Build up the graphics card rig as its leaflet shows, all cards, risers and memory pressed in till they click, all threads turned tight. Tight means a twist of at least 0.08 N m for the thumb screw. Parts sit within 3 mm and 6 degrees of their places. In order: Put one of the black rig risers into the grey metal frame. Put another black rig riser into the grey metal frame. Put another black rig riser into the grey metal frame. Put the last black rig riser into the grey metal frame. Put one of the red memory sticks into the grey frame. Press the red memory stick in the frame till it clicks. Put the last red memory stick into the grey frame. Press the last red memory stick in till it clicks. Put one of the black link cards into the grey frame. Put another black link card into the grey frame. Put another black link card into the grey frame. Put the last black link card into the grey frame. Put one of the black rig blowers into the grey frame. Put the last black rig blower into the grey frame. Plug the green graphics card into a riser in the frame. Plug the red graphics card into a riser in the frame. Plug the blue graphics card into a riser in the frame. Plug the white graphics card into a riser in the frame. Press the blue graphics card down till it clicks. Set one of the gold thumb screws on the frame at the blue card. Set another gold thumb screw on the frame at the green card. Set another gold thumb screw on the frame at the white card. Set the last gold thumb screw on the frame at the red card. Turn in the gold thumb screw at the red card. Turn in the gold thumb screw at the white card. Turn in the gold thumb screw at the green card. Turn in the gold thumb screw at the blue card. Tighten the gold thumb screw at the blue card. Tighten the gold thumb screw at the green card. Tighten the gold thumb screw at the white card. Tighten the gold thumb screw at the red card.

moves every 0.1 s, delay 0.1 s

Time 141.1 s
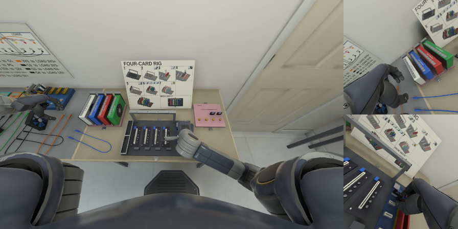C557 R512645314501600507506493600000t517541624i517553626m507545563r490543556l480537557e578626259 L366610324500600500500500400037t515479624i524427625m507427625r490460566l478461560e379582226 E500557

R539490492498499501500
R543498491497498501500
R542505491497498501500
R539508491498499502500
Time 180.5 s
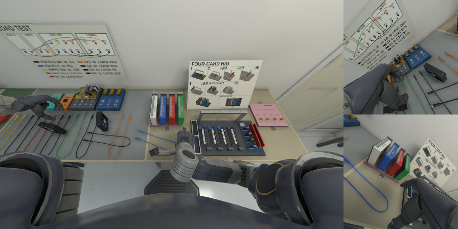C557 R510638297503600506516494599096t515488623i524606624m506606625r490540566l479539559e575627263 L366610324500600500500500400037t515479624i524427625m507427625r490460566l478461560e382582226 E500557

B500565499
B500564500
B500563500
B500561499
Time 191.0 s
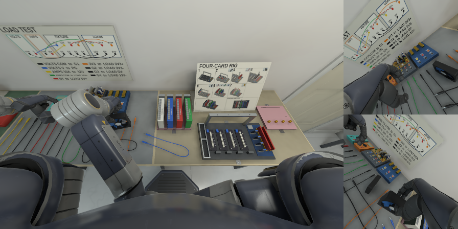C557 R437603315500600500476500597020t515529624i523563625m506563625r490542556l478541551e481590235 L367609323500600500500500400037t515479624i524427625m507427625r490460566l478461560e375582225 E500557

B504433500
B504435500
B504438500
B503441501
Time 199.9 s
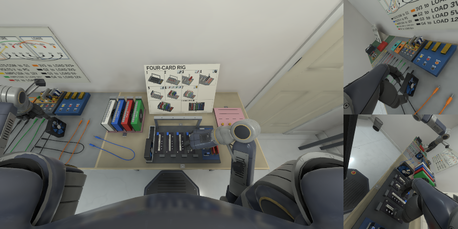C557 R526631291500599513400500500038t515520624i524573626m507573626r490540566l479539560e555631233 L343619325500600500594500467037t515479624i524427625m507427625r490460566l478461560e377584239 E500557

R512499502e514499504 L498500499500496501500
R513498503e516499505 L498500499500495500500
R514498504e517499505 L498500499500495500500
R515498504e516498505 L498500500501495500500
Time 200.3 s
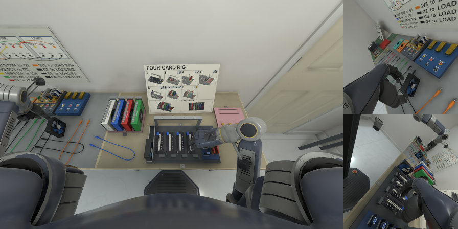C557 R531630293500599512400500500038t515520624i524573626m507573626r490540566l479539560e561630235 L342620325500600500596500473037t515479624i524427625m507427625r490460566l478461560e376584241 E500557

R515498504e513498505 L498500500501495500500
R514499504e512498504 L498501499500495500500
R514499504e513498504 L498501499500495500500
R524496507500500500500e534492505 L495501499500491500500
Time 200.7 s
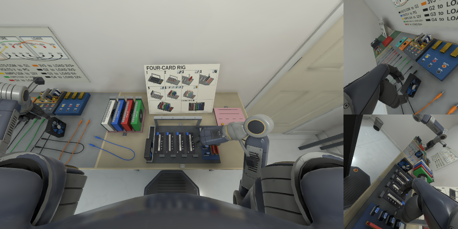C557 R537630295500599512400500500038t515520624i524573626m507573626r490540566l479539560e567630237 L341620325500600500598500480037t515479624i524427625m507427625r490460566l478461560e376584242 E500557

R539492512499499500500e561479507 L492502500500485500500
R546487516498497500500e573466509 L491503501500482501500
R547484517498496500500e571456509 L490505501500482501500
R545480517497495499500e564450511 L489508500500482500500
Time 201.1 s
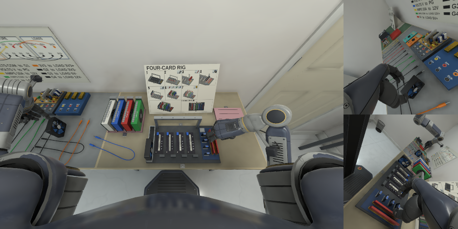C557 R554625301499599510400500497038t515520624i524573626m507573626r490540566l479539560e590621240 L337622326500600500600500503037t515479624i524427625m507427625r490460566l478461560e376583248 E500557

R543477517496495499500e553448515 L489511499500482500500
R541476517496494500500e537455519 L491516500500486500500
R540476517496494500500e524465522 L495521500500491500500
R534479514496495500500 L498516499
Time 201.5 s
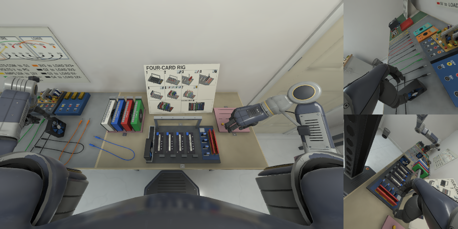C557 R572615308499600504401500488038t515520624i524573626m507573626r490540566l479539560e613600246 L332628326500600500596500526037t515479624i524427625m507427625r490460566l478461560e377584256 E500557

R526484510497496500500 L500506498500499501500
R516491505499497499500
R506497501 L500499499500500500500
L500499499
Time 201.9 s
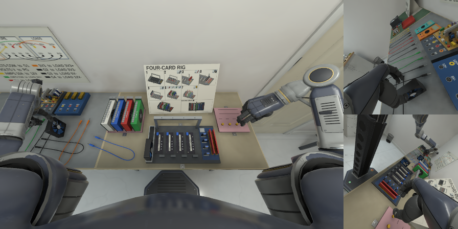C557 R582609312499600501402499482038t515520624i524573626m507573626r490540566l479539560e618590253 L332631326500600500596500529037t515479624i524427625m507427625r490460566l478461560e377586257 E500557

hold
hold
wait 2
R500501498
hold
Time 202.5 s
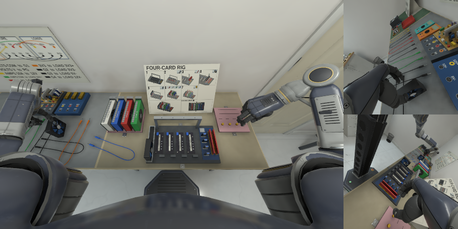C557 R582609312500600501402500483038t515520624i524573626m507573626r490540566l479539560e618590253 L332631326500600500596500529037t515479624i524427625m507427625r490460566l478461560e377585257 E500557

R501500499
hold
hold
L500507500
L500515500
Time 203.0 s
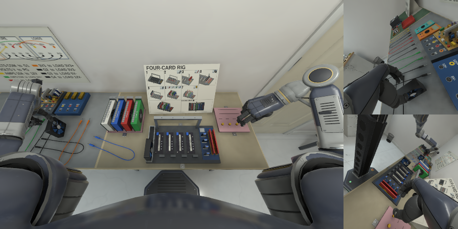C557 R582609312500600501402500483038t515520624i524573626m507573626r490540566l479539560e618590253 L332631326500600500596500529037t515479624i524427625m507427625r490460566l478461560e377585257 E500557

R500500499 L501517500
L501514500
L501508499
L500502499
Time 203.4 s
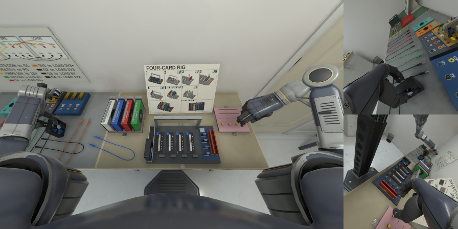C557 R582610312500600501402500483038t515520624i524573626m507573626r490540566l479539560e618590253 L332638327500600500596500529037t515479624i524427625m507427625r490460566l478461560e379589258 E500557

hold
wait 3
Lt500494500i500505500m500505500
hold
Li500505500m500505500
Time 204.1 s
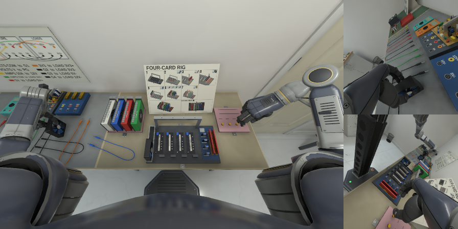C557 R582610312500600501402500483038t515520624i524573626m507573626r490540566l479539560e618590253 L332639327500600500596500529035t515478624i524428625m507428625r490460566l478461560e379589258 E500557

Lt500495500i500505500m500505500
Lt500496500i500505500m500505500
Lt500496500i500505500m500505500
Lt500497499i499502499m500501499
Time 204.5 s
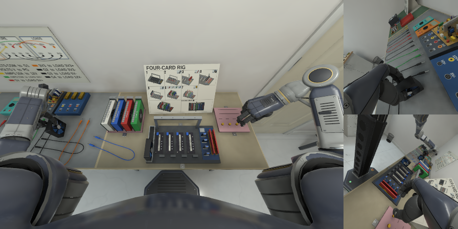C557 R582610312500600501402500483038t515520624i524573626m507573626r490540566l479539560e618590253 L332639327500600500596500529023t515472625i524434626m507434625r490460566l478461560e379589258 E500557

Lt501488496i499505498m499504498r500499498l501499498
Lt502480493i498508497m499508496r500500497
Lt502478493i499510497m499509496l501500497
L501495498i499511497m500510496r500500497l501500497
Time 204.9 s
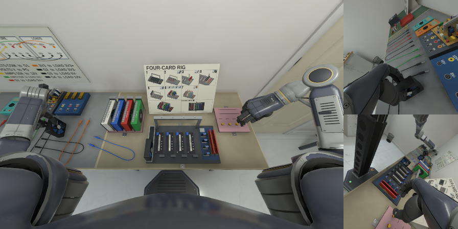C557 R582610312500600501402500483038t515520624i524573626m507573626r490540566l479539560e618590253 L332639327500600500596500529020t515470624i523435625m506435625r490460564l479460558e379589258 E500557

L502488498t502481494r500500497
L507482499501504500500r500500497l500500498
L515478499500511500500r500500497l500500498e495493486
L521479497500515500500
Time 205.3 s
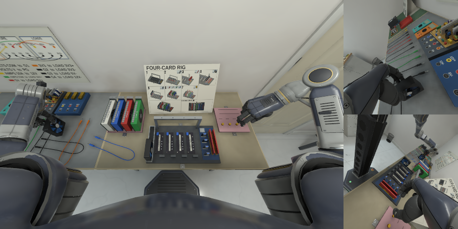C557 R582610312500600501402500483038t515520624i524573626m507573626r490540566l479539560e618590253 L334634326500600500597500524020t515470624i524435625m507435625r490460561l479461555e379588256 E500557

L525484496500517499500r500499497l500499498
L526488497500518499500
L526489498500519500500
L526489497500519500500r499499499l500499498e500499482
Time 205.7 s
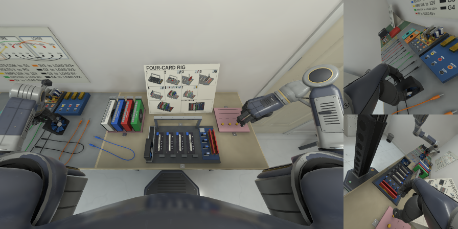C557 R582610312500600501402500483038t515520624i524573626m507573626r490540566l479539560e618590253 L345627326500600500600500497020t515470624i524435625m507435625r490459558l479460553e377588248 E500557

L526488497500518499500e499497483
L525488497500518499500e500497484
L526488497500518500500r500499499e501498485
L526488497500518500500e501498486
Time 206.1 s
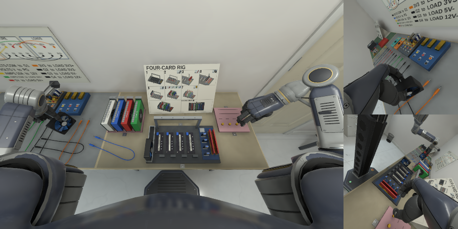C557 R582610312500600501402500483038t515520624i524573626m507573626r490540566l479539560e618590253 L356622325500600500595500469020t515470624i524435625m507435625r490459557l478459551e377587240 E500557

L526489497500518499500e501498487
L525488497500518499500e500497488
L525488497500518500500e500497489
L525488497500519500500e501497490
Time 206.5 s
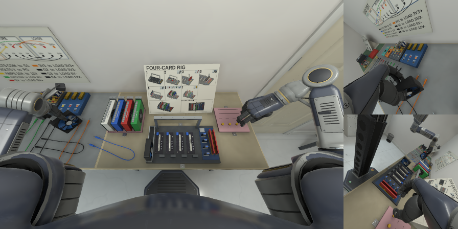C557 R582610312500600501402500483038t515520624i524573626m507573626r490540566l479539560e618590253 L367617324500600500583500444020t515470624i524435625m507435625r490458556l478459551e378586234 E500557

L525488498500519499500e501497492
L526488498500518499500e500496492
L526489497500518500500e500495493
L526489497500518500500e499495493
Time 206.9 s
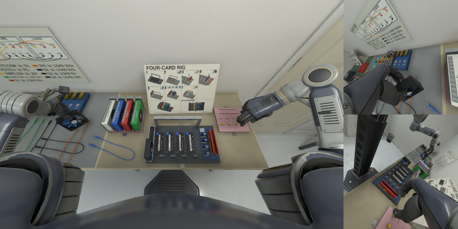C557 R582610312500600501402500483038t515520624i524573626m507573626r490540566l479539560e618590253 L379612323500600500564500423020t515470624i524435625m507435625r490458556l478459551e378585229 E500557

L525488497500518499500
L525489497500518499500
L525490497500518500500
L526493497500518500500
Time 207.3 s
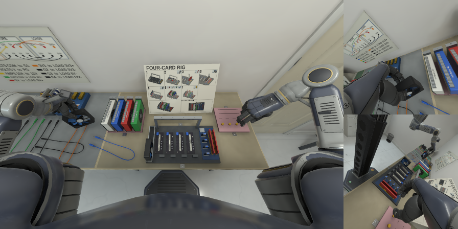C557 R582610312500600501402500483038t515520624i524573626m507573626r490540566l479539560e618590253 L390608322500600499540499408020t515470624i524435625m507435625r490458556l478459551e378583227 E500557

L525496497500518499500
L525498497500518499500e500500498
L525499497501518500500e500499500
L526500497500519500500e499500502
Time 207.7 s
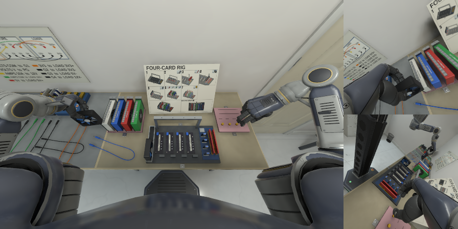C557 R582610312500600501402500483038t515520624i524573626m507573626r490540566l479539560e618590253 L402606321500600499513499401020t515470624i524435625m507435625r490458556l478459551e378583227 E500557

L526500497500519499500
L525499497500518499500
L525499497500518500500
L526499498500518500500
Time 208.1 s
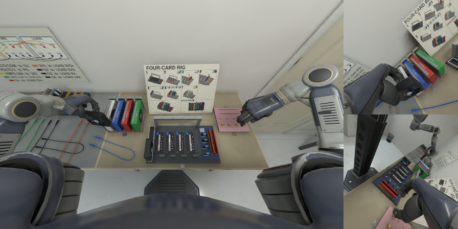C557 R582610313500600501402500483038t515520624i524573626m507573626r490540566l479539560e618590253 L413606320500600499484499401020t515470624i524435625m507435625r490458556l478459551e378583228 E500557

L526500498500518499500
L525500497500518499500e497499511
L525499497500518500500
L525499497500518500500
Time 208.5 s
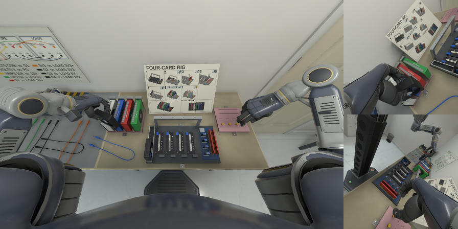C557 R582610312500600501402500483038t515520624i524573626m507573626r490540566l479539560e618590253 L424606320500600499457499410020t515470624i524435625m507435625r490458556l478459551e377583233 E500557

L525499497500518500500
L525499497500518500500
L525499497500518499500
L526500497500518499500e499499521
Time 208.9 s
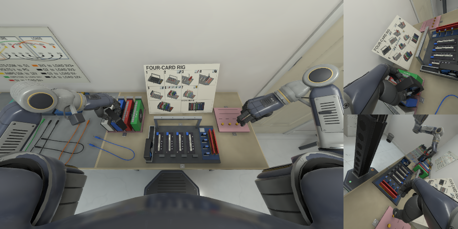C557 R582609312500600501402500483038t515520624i524573626m507573626r490540566l479539560e618590253 L436606319499600499433499425020t515470624i524435625m507435625r490458556l478459551e376583241 E500557

L526500497500519500500e498497523
L525499497500519500500e500498526
L525499497500518500500e501500526
L525500497500518500500e503499528
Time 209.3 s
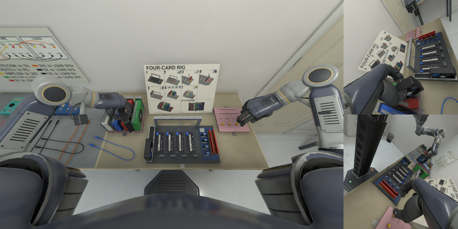C557 R582610312500600501402500483038t515520624i524573626m507573626r490540566l479539560e618590253 L447606318500600499415499447020t515470624i524435625m507435625r490458556l478459551e375582252 E500557

L525500497500518499500e504498528
L525501497501518499500
L526502497501518500500
L525509497500517500500
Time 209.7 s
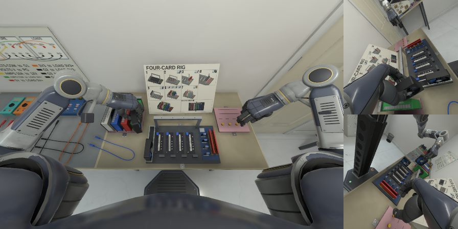C557 R582610312500600501402500483038t515520624i524573626m507573626r490540566l479539560e618590253 L459607317500600500404500473020t515470624i524435625m507435625r490458556l478459551e377582264 E500557

L523518497500516500500
L519528497500514499500
L514536498500511499500e510516506
L508536498500507500500e507514500
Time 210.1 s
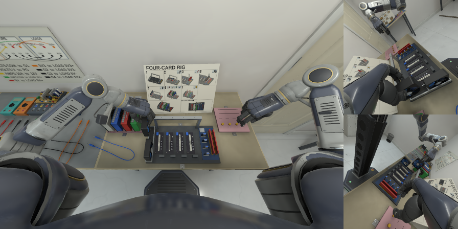C557 R582610312500600501402500483038t515520624i524573626m507573626r490540566l479539560e617590253 L468617316500600499400500496020t515470624i524435625m507435625r490458556l478459551e382586274 E500557

L503531498e505514495
L500521499e503511493
L499509499e501505496
Le500500500
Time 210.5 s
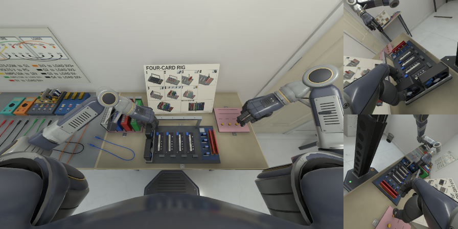C557 R582610312500600501402500483038t515520624i524573626m507573626r490540566l479539560e618590253 L470629316500600499400500501020t515470624i524435625m507435625r490458556l478459551e385592273 E500557

hold
hold
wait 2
L498499499
hold
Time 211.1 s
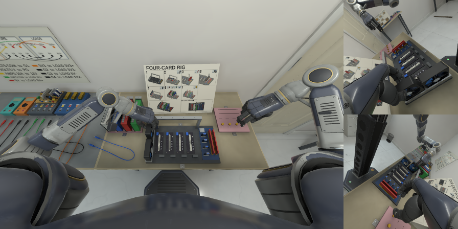C557 R582610312500600501402500483038t515520624i524573626m507573626r490540566l479539560e618590253 L470629316500600499400500500020t515470624i524435625m507435625r490458556l478459551e385592272 E500557

hold
hold
L500502499500499499500
L500504500
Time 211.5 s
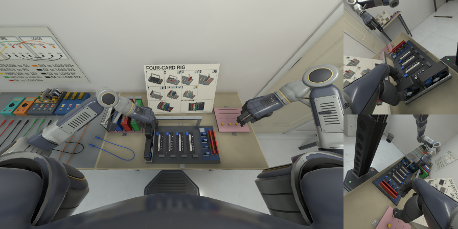C557 R582610312500600501402500483038t515520624i524573626m507573626r490540566l479539560e618590253 L469629316500600499400500500020t515470624i524435625m507435625r490458556l478459551e384592272 E500557

L500504500500499499500
L500503499
L500503499500500500500
L500504499
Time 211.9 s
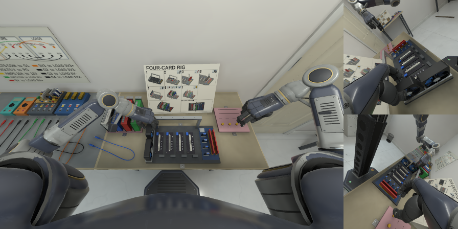C557 R582610312500600501402500483038t515520624i524573626m507573626r490540566l479539560e618590253 L469631316501600499400501499020t515470624i524435625m507435625r490458556l478459551e385593271 E500557

L500507499
L499510499
L499511498
L500509499
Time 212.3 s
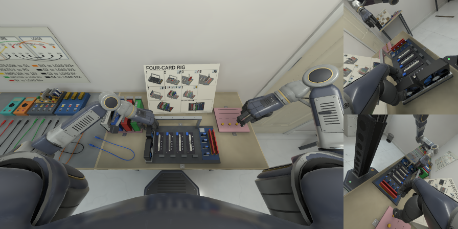C557 R582610312500600501402500483038t515520624i524573626m507573626r490540566l479539560e618590253 L469635316501600499400501499020t515470624i524435625m507435625r490458556l478459551e385595270 E500557

L500505499
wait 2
Lt502490497i499506498m500505498
L499500499t501500500i500501500m500501500
L499499499t500501500i500498500m500498500
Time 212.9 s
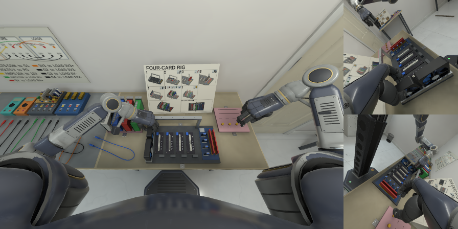C557 R582610312500600501402500483038t515520624i524573626m507573626r490540566l479539560e618590253 L469637316501600499400501499020t515470624i524435625m507435625r490458556l478459551e386596269 E500557

L499497499t500502500i500497500m500497500
L500489499t500503500i500496500m500496500
L499480500t500507500i500494500m500494500r500501502l500501501
L494474506t500506500r500503503l501503503e495485510
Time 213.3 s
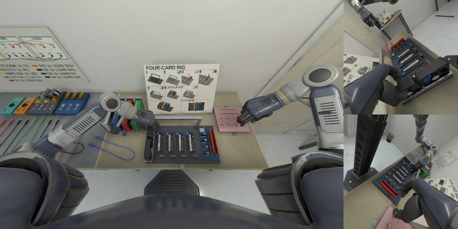C557 R582610312500600501402500483038t515520624i524573626m507573626r490540566l479539560e618590253 L469634316501600499400501499026t515473624i524432625m507432625r490458556l478459551e386595270 E500557

L489471513r500501506l501502505
L481475523
L474482531500501500500r500500504
L471485535r500500502l500500502
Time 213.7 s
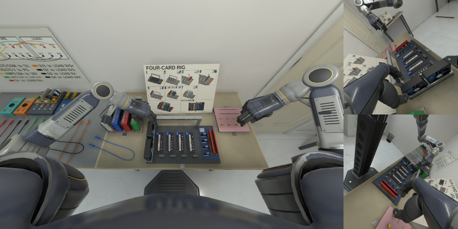C557 R582610312500600501402500483038t515520624i524573626m507573626r490540566l479539560e617590253 L464623323501600499400501499036t515479624i524428625m507427625r490460561l479461555e384589274 E500557

L470488536i499500500r500500502e500485514
L474499532501500501500r500500502l500500502e501489512
L479510526r500500502
L486518515r500500502l500500502
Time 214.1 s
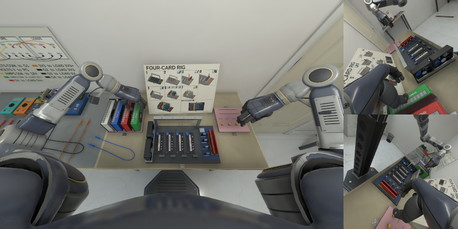C557 R582610312500600501402500483038t515520624i524573626m507573626r490540566l479539560e618590253 L452619338501600500400501500037t515479624i524427625m507427625r490460564l479461557e384583279 E500557

L493521506
L498514501
hold
L500500499
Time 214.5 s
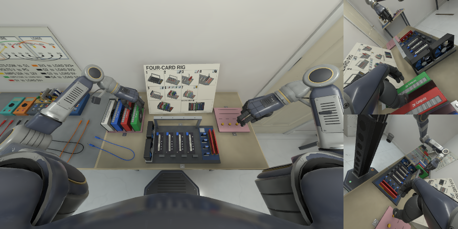C557 R582609312500600501402500483038t515520624i524573626m507573626r490540566l479539560e618590253 L448626343500600500400500500037t515479624i523427625m507427625r490460566l478461559e386586280 E500557

hold
L499501499
L499506499500501500500
L499512500
